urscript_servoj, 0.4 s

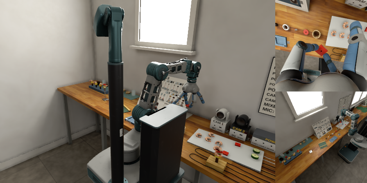R joints 79 25 9 87 2 84 105, 1 -517 1093, 0 0 -100, -86 51 0, 28, tips 0 -24 157, 112 0 148, 0 23 157, -117 0 145. Torso joints 586. Base. Camera -509 521 1558, 66 -68 -33, -71 -70 2
servoj([1.3747, 0.4395, 0.1603, 1.5242, 0.0286, 1.4584, 1.8336])
rq_move(211)
set_thumb([0.000, -0.024, 0.157])
set_index([0.112, 0.000, 0.148])
set_middle([0.000, 0.023, 0.157])
set_ring([-0.117, 0.000, 0.145])
set_torso([0.586])
set_base([0.000, 0.000, 0.0000])

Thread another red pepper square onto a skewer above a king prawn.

servoj([1.3611, 0.4371, 0.1525, 1.5112, 0.0193, 1.4814, 1.8573])
rq_move(235)
set_thumb([0.000, -0.022, 0.156])
set_index([0.112, 0.000, 0.147])
set_middle([0.000, 0.019, 0.155])
set_base([0.000, 0.000, 0.0003])
